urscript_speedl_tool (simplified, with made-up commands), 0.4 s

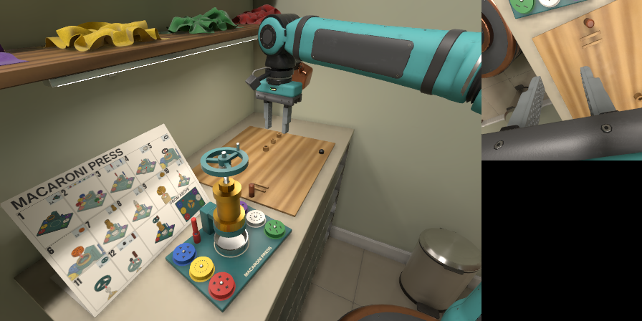R 88 277 624, -1 100 -1, -76 0 65, 44. Camera 559, -2 52 85, 100 4 0

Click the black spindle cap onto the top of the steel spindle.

speedl(in_tool([-0.221, 0.008, 0.104, 0.00, 0.00, 0.00]), a=5)
rq_move(152)
